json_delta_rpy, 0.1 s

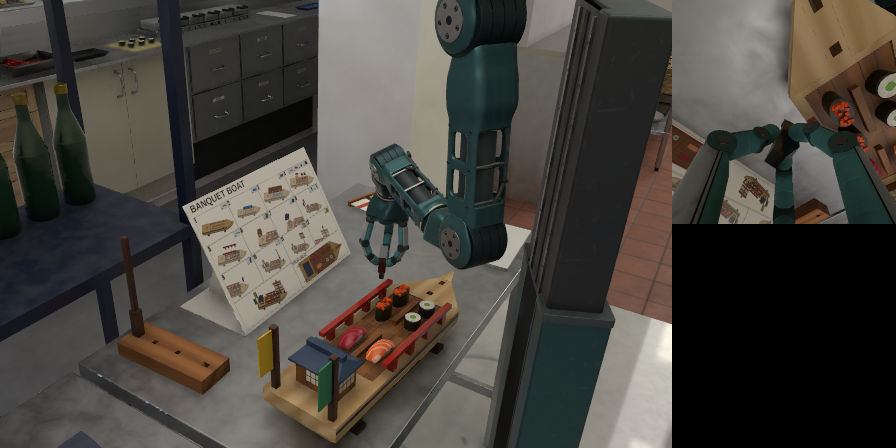R 202 -219 133, 3 11 -99, 8 99 11, 14, tips 0 -14 151, 13 7 152, -15 8 152. Base. Camera 165 970 831, 11 -88 -46, -99 -13 2

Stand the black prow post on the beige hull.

{"arm": {"position": {"x": -26.2, "y": -6.3, "z": 2.4}, "rotation": {"roll": -0.9, "pitch": 0.1, "yaw": -5.0}, "grip": 0.00}}
